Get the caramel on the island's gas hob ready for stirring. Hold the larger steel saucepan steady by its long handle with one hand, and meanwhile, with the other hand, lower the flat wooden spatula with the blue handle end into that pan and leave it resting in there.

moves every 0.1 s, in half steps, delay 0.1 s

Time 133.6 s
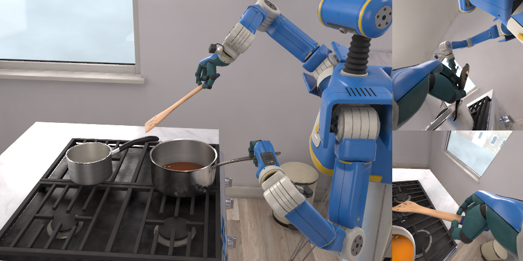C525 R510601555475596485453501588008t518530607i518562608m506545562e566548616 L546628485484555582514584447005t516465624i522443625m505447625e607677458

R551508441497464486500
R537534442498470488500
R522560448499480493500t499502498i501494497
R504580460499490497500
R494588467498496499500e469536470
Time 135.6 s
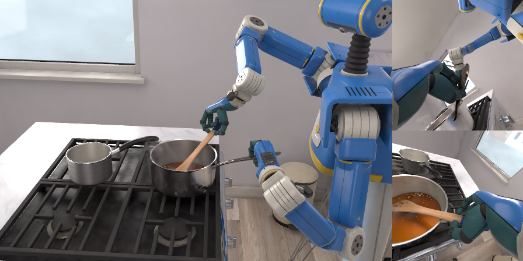C525 R517635533486595473430510571009t518529607i518562608m506545562e555563607 L546628485484555582514584447005t516465624i522443625m505447625e608677458

hold
hold
R502498501t500502499i501495498
Rt500501499i500498499
Rt500499500i500501500
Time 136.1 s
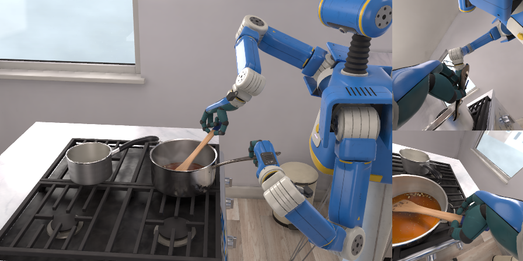C525 R517635533486595473430509571009t518529607i519562608m506545562e555563607 L546628485484555582514584447005t516465624i522443625m505447625e608677458

Rt500497500i500503500
Rt499494500i499505500
Rt499490500i498513499m500499505
Rt499491501m500499506
Rt499495500m500500507
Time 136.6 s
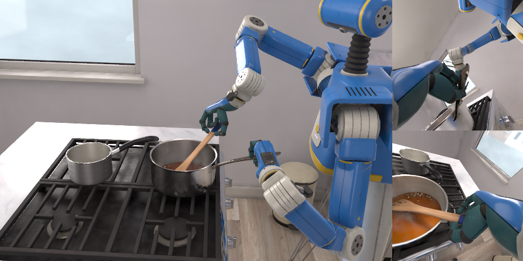C525 R517635533486595473430509571018t517523607i518568608m506545563e555563607 L546628485484555582514584447005t516465624i522443625m505447625e608677458

Rm500500506
Rt500500499m500500505
R503494503m500499504
R507474509m500500502
R511452515m500500502
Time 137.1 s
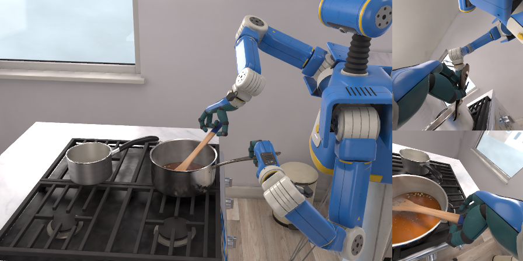C525 R517635533486595473430509571026t516518607i517576607m506544573e555563607 L546628485484555582514584447005t516465624i522443625m505447625e608677458

R513434525m500500501
R515430537
R520436561
R525446584
R529458606
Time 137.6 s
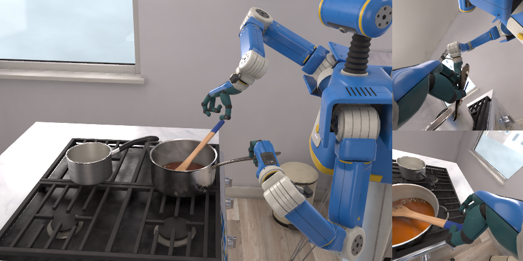C525 R520621540486595473430509571026t516518607i517576607m506543574e561556615 L546628485484555582514584447005t516465624i522443625m505447625e608677458

R530464615
R530468619
R532468620e589498603
R532468615e596502592
R529470606e596506581
